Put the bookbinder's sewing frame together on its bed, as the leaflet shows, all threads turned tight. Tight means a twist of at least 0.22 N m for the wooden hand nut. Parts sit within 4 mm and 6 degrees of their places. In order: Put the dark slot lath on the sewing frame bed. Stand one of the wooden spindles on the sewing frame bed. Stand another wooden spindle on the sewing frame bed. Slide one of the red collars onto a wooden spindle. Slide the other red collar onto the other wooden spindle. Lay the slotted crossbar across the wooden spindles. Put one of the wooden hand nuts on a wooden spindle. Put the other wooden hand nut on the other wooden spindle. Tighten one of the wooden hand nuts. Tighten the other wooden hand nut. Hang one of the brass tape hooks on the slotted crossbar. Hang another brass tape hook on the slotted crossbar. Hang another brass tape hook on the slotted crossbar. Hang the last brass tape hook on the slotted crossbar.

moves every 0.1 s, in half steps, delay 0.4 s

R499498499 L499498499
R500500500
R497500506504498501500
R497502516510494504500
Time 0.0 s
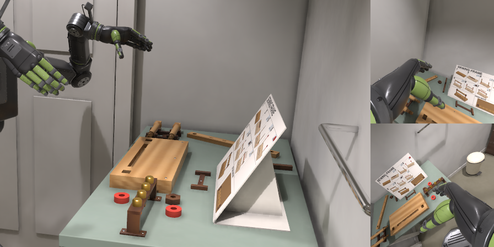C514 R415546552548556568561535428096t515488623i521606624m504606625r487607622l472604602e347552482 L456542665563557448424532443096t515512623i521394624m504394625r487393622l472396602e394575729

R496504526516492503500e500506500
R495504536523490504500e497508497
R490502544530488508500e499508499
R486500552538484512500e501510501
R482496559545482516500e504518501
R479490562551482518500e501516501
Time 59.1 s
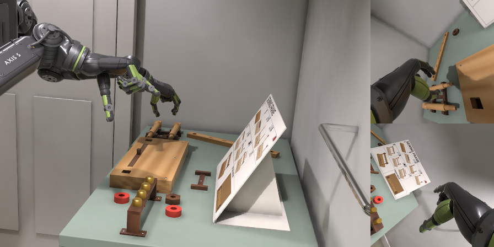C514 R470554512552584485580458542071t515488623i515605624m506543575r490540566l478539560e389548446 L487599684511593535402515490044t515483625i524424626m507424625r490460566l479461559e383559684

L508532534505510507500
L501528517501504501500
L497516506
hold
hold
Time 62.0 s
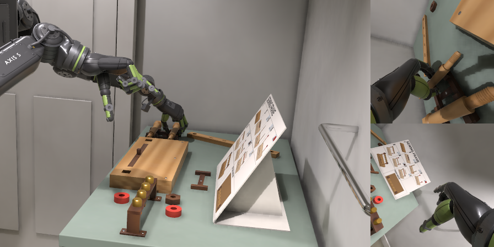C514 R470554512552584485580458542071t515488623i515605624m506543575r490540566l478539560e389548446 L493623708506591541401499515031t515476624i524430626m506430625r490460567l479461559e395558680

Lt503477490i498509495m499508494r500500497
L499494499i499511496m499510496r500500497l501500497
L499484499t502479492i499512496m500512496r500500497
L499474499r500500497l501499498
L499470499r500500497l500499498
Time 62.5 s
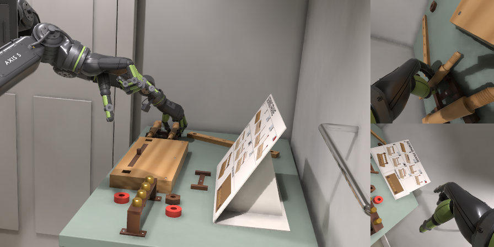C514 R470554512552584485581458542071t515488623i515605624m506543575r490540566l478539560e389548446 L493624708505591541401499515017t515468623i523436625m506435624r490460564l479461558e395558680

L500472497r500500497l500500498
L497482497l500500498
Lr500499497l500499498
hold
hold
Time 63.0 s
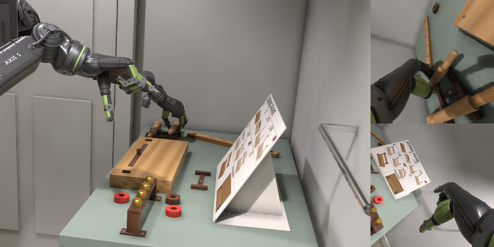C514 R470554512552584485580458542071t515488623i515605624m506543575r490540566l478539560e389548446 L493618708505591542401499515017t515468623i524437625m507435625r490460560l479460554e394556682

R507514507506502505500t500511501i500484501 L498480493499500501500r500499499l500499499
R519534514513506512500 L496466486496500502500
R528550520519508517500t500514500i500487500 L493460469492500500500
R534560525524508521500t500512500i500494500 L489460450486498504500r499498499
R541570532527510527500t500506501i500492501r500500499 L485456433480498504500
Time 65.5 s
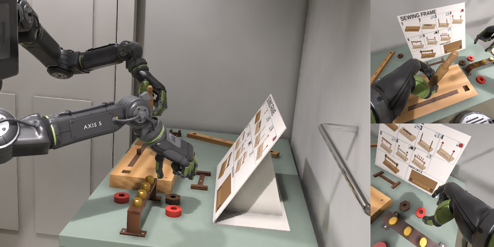C514 R496602535499593536600500504040t515509625i515584625m506543575r490540566l479539559e407566477 L471584617486585450401491512017t515468623i524437625m507435625r490457556l478458551e389559681

L477506418473498506500t503479492i498511497m499512495
L481514432479498505500
L486522450485498502500
L491526471492498500500
L495524490497500500500
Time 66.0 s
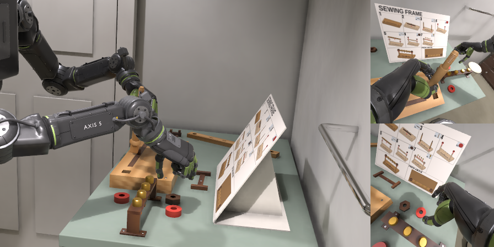C514 R496602535499593536600500504040t515509625i515584625m506543575r490540566l479539559e407566477 L464584588482565426402488514017t515468623i524437625m507435625r490457556l478458551e388574668

L497516500
hold
L499498499
hold
hold
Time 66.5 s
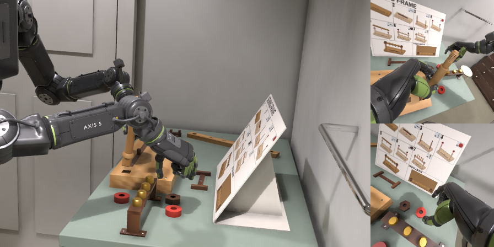C514 R496602535499593536600500504040t515509625i515584625m506543575r490540566l479539559e407566477 L463590581481559422402488514017t516468623i524437625m507436625r490457556l478458551e385579663

L497502500499500499500
L494506500498500496500
L493508502497498495500
L494508500
L496508499499500499500
L497506497
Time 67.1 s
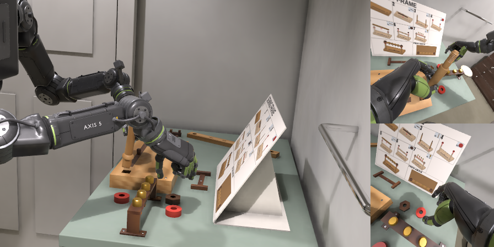C514 R496602535499593536600500504040t515509625i515584625m506543575r490540566l479539559e407566477 L463591581482559421402488514017t516468623i524437625m507436625r490457556l478458551e384579663

L496506499
L499504499
L501502496
L504500493
L504498493
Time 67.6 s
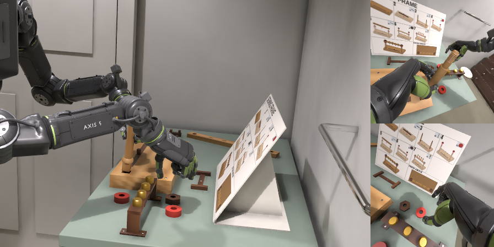C514 R496602535499593536600500504040t515509625i515584625m506543575r490540566l479539559e407566477 L462593581484558420401491514017t516468623i524437625m507436625r490457556l478458551e382580663

L503498494
hold
L496502502497500497500t500479492
L492504506494500495500
L491504508494500495500
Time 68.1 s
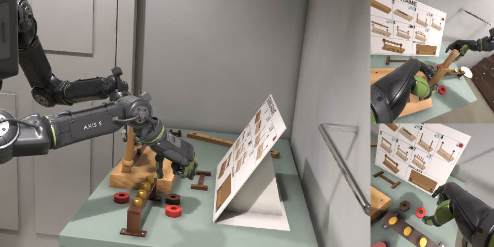C514 R496602535499593536600500504040t515509625i515584625m506543575r490540566l479539559e407566477 L463594580483558420401491514017t516468623i524436625m507436624r490457556l478458551e383581662

L492504509494500495500
L492506509494500495500
L492508509494500495500
L491506508494500495500
L491508508493500496500
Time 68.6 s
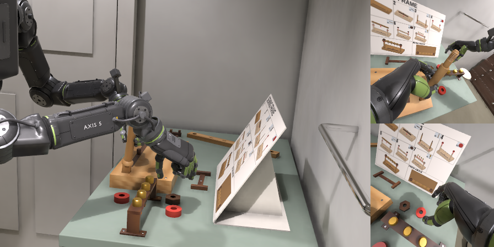C514 R496602535499593536600500504040t515509625i515584625m506543575r490540566l479539559e407566477 L462595580485556418401494514017t516468623i524436625m507436624r490457556l478458551e380581663

L493506507493500496500
L493508507494500495500
L493508505496498496500
L495510503497498497500
L496510502
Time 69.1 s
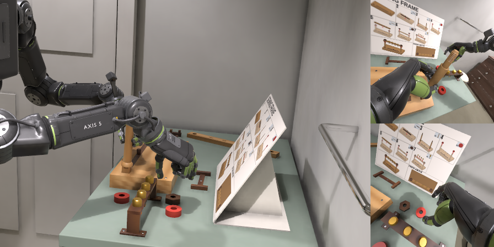C514 R496602535499593536600500504040t515509625i515584625m506543575r490540566l479539559e407566477 L460596583487550414401500515017t516468623i524436625m507436625r490457556l478458551e375581664

L497508500
L499510499
L499510499
L499510499
L497506500
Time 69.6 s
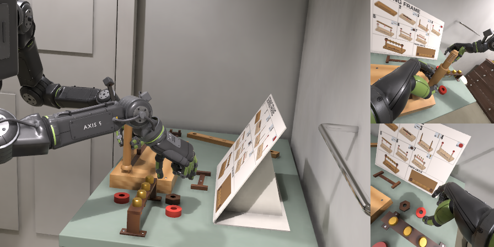C514 R496602535499593536600500504040t515509625i515584625m506543575r490540566l479539559e407566477 L460599584489548413401503514017t516468623i524437625m507436625r490457556l478458551e372581664

hold
hold
L499498499500500500500
hold
hold
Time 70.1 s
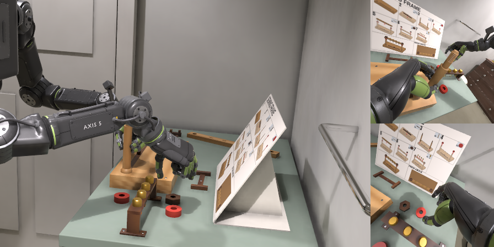C514 R496602535499593536600500504040t515509625i515584625m506543575r490540566l479539559e407566477 L460601584489548413401503514017t516468623i524437625m507436625r490457556l478458551e372582663

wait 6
Lt500488496i499506498m499507497
Lt500499500i500501500m500501500
Lt500502500i500498500m500498500
Lt500503500i500496500m500496500
Lt500509500i500490500m500491500r500501502l500501501
Lt500513500i500489500m500489500r500502504l501502503
Lt500509500m500493500r501503505l501503504
Lr500501506l501501505
hold
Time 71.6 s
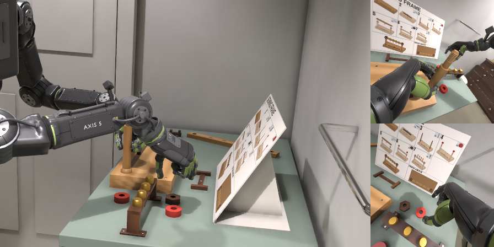C514 R496602535499593536600500504040t515509625i515584625m506543575r490540566l479539559e407566477 L460601584489548413401503514027t516473624i524431625m507430625r490457556l478458551e372582663

Lt500501501r500499503l500500503
L499492507r500500502
L501486525r500500502l500500502
L504478544
L505470558503500500500
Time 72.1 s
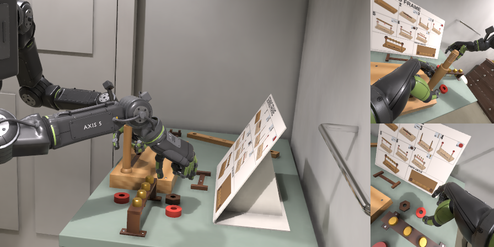C514 R496602535499593536600500504040t515509625i515584625m506543575r490540566l479539559e407566477 L460601584489547413401503514044t515482624i524423625m507423625r490459564l479461558e372582663

L507470573510500498500
L509480586522502496500r500501500
L508490593534502495500
L508496596539500495500
L507500597542500495500
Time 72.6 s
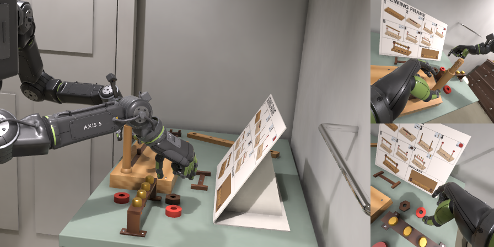C514 R496602535499593536600500504040t515509625i515584625m506543575r490540566l479539559e407566477 L461596595490549414401503514044t515483625i524423625m507423625r490459566l478461560e371578668

L508502596544500496500
L508502596542500495500
L508502596542500495500
L508504596544500496500
L508504596545500495500
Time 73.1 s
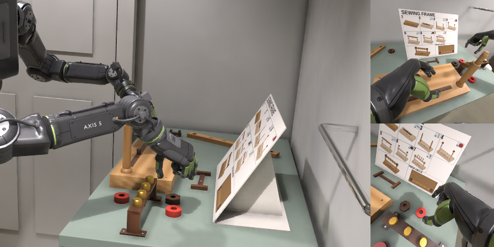C514 R496602535499593536600500504040t515509625i515584625m506543575r490540566l479539559e407566477 L464597625492578438401502515044t515483625i524423625m507423625r490460566l478461560e372560684

L507504595544500493500
L507506595542498495500
L508506596542500495500
L507506595542500495500
L508506593545500495500
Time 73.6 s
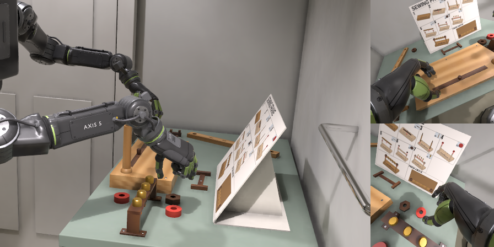C514 R496602535499593536600500504040t515509625i515584625m506543575r490540566l479539559e407566477 L467600654497597474401501515044t515483625i524423625m507423625r490460566l478461560e372548691

L508508596545498495500
L508508593542500495500
L505508588539500495500
L504512576534500495500
L502520561525498496500
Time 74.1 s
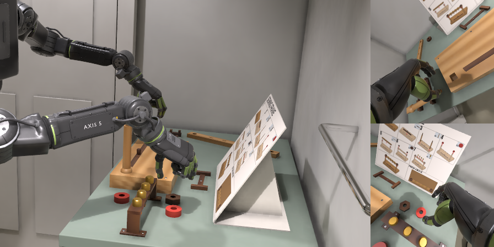C514 R496602535499593536600500504040t515509625i515584625m506543575r490540566l479539559e407566477 L470603683502599514401500515044t515483625i524423625m507423625r490460566l478461560e372542693

L501522544517498496500
L500524527508500500500
L499518513
hold
hold
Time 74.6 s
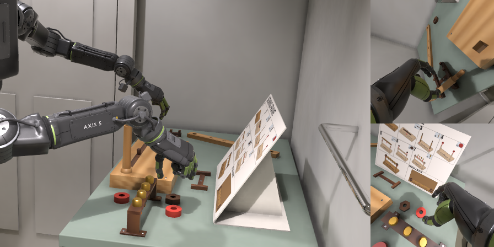C514 R496602535499593536600500504040t515509625i515584625m506543575r490540566l479539559e407566477 L472607702505592539401500514044t515483625i524423625m507423625r490460566l478461560e372543693

L497498497
hold
hold
L497510506
L495524514
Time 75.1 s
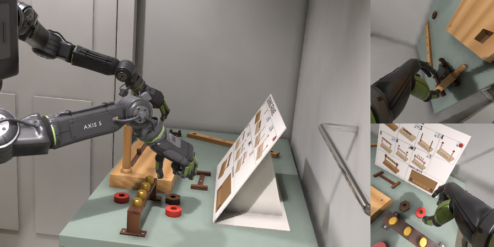C514 R496602535499593536600500504040t515509625i515584625m506543575r490540566l479539559e407566477 L473611705505591541401499515044t515483625i524423625m507423625r490460566l478461560e373545692

L497534519
L498536520
L498532517
L496526513t500495500i500505500m500504500
L498518509
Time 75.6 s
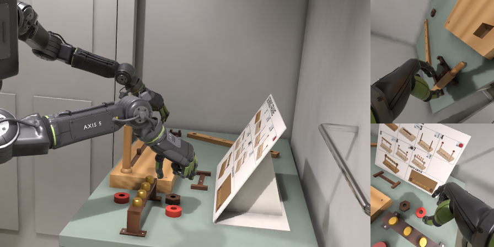C514 R496602535499593536600500504040t515509625i515584625m506543575r490540566l479539559e407566477 L472616708505591541401499515044t515483625i524423625m507423625r490460566l478461560e374547691

L497512506t500495500i499505500m500504501
L497506503t500497499i499501500m500501500
Lt500489498i499505499m499505499r500499498l501500498
Lt500496499i500502500m499503499r500499500l501500500
Lt500491498i500505499m500505499r500499498l500500498
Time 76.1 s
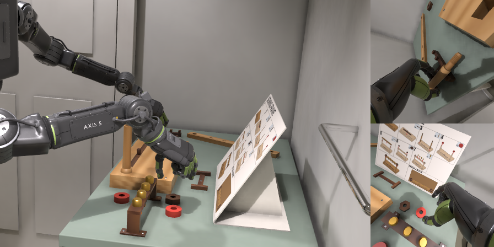C514 R496602535499593536600500504040t515509625i515584625m506543575r490540566l479539559e407566477 L473623711505591541401499515035t516478625i524428625m507427625r490460566l478461560e376550689

Lt499495501i501508501m500508501r500500501l500500501
Lt499493501i500510500m500510501
Lt500501500i500499500m500499500
L496498499501498501500t502489496i499502498m500502497r500500498l500500498
Lt503480492i498507497m500506496r500500497
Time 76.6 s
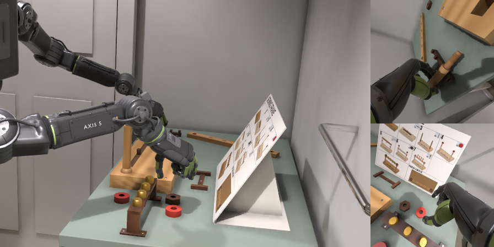C514 R496602535499593536600500504040t515509625i515584625m506543575r490540566l479539559e407566477 L473624711505591541401499515020t515469623i524434625m506433625r490459564l479461558e376551689

L499494499t502480492i498510497m500510496r500500497l501500497
L500484497t502479492i498513496m499512495r500500497l501499497
L500474497t502480493r500500497
L497470497m499512496r500500497l500500498
L497474497r500500497l500500498
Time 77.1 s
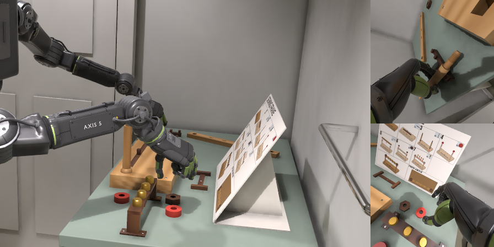C514 R496602535499593536600500504040t515509625i515584625m506543575r490540566l479539559e407566477 L473624711505591542401499514017t516467623i523434625m506434625r490460563l479461557e376551689

L499482499
Li499511497r500499498l500499498
L497496497
hold
L497494497t501479492r499499499l500499499
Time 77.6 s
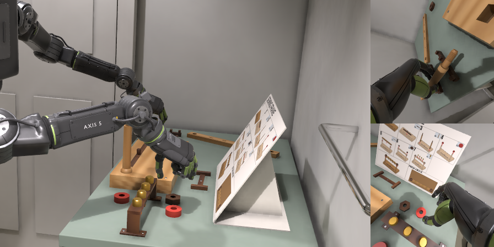C514 R496602535499593536600500504040t515509625i515584625m506543575r490540566l479539559e407566477 L473618711505591542401499514017t516467623i523435625m505435625r490460558l479460553e376547691

L498482496497498497500
L500468492494494495500
L498462485488488492500r500499499
L497462476482482487500
L497464470475474483500
L497464468472470480500
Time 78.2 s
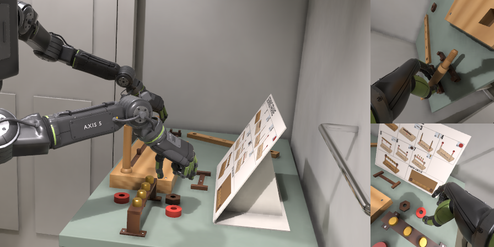C514 R496602535499593536600500504040t515509625i515584625m506543575r490540566l479539559e407566477 L473615711505592540401501512017t516467623i523435625m505435625r490458557l478458551e375546692

L495464466470468479500
L495466463468466479500
L495466463466464478500e478550470
L497464465468464476500
L495464463469464478500
